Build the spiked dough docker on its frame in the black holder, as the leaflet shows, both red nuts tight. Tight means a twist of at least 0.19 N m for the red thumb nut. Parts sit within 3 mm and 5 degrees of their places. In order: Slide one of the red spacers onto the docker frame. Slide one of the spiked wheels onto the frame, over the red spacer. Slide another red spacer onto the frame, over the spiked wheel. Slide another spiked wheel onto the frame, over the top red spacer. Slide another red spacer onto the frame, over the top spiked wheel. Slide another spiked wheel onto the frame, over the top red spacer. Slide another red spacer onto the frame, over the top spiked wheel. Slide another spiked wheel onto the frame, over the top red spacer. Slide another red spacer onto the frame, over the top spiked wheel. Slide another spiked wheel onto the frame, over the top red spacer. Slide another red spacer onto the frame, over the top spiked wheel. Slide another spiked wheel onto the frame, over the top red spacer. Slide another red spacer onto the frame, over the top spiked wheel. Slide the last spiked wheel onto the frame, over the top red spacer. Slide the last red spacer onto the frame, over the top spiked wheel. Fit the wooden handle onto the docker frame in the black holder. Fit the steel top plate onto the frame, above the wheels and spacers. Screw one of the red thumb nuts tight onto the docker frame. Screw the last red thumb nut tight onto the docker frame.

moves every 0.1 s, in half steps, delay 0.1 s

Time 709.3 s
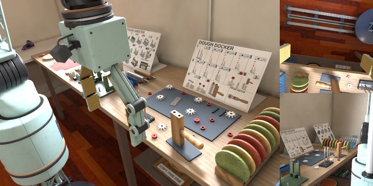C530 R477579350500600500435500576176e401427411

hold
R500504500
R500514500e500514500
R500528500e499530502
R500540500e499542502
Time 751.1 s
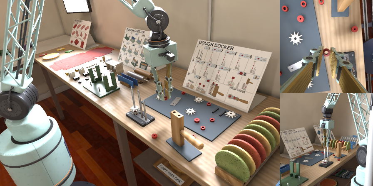C530 R511628464502600500407502462019e421465457

R410442541
R406452543
R405468545
R409484543
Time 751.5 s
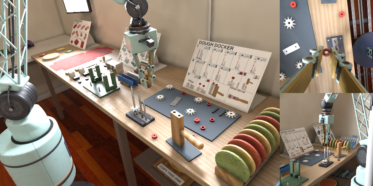C530 R492615473502600499407502462019e400456460

R425504536
R444516525
R466520515
R480514508
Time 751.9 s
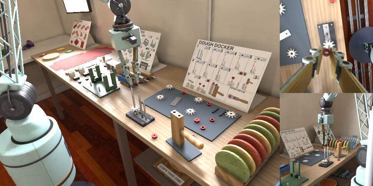C530 R477615480502600499407501462019e388453461

hold
hold
R500500500
hold
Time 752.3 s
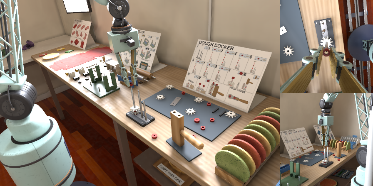C530 R474616481500600500407500462019e388453461

hold
R499510502
R499520502
R500530500498500499500
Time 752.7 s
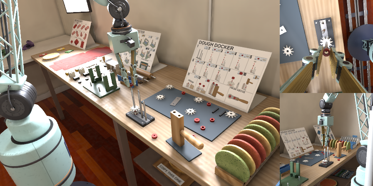C530 R474618482500600500407500462019e389453462

R500536500
R500554500
R500570500
R500586500
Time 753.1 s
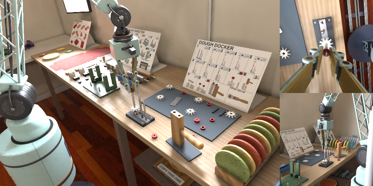C530 R474628482500600499407500462019e395455463

R500592500
R500582500
R497562501
R497538501
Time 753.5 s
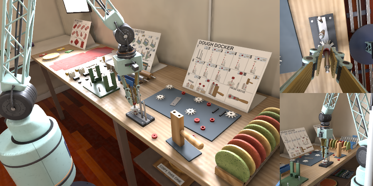C530 R474646482499600499407499462019e411461467

R500522500501500498515
R500510500
R500504500
hold
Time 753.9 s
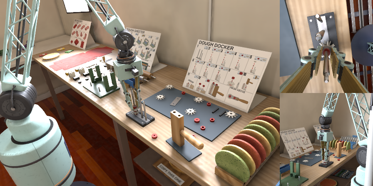C530 R474650482500600500407500462031e416464468

hold
hold
R500478500
R500452500500498500500
R498422499500496500500
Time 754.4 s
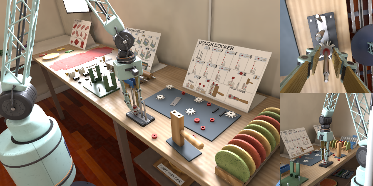C530 R474649482500600500407500462034e415463468

R502406501500492500536
R506396506499490502500
R513398513499490502500
R525412527501490503500
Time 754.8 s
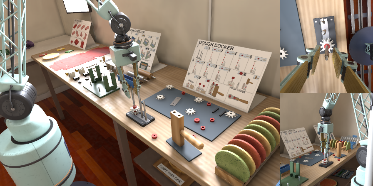C530 R474630482501600500409501458040e398456464

R538430540501492503500
R557464555501492503500
R565498565499490502500
R570530568500490500500
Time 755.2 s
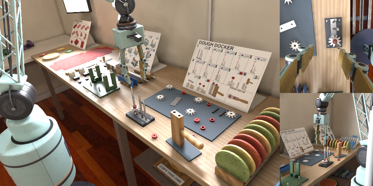C530 R482615490501600500412501452070e394455465

R566550566502490501500
R563566561503490499500
R558576558504490498500
R550582551502490497500
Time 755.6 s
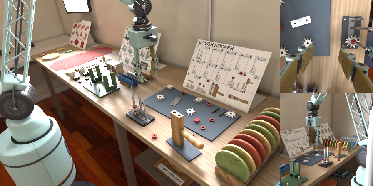C530 R496624503498600499416498446070e412463475

R547586546502490497500
R538588540503490495500
R530584530503492495500
R520574521503494495500
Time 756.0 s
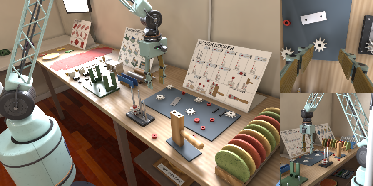C530 R506641513498600498420498440070e429473484

R511556512
R504534505502498497500
R502524501
hold
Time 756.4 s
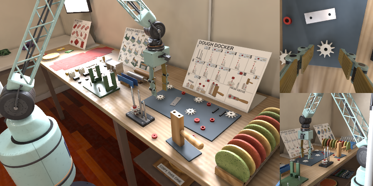C530 R509653516499600499422499437070e438480488

hold
hold
R502518501
R502532501
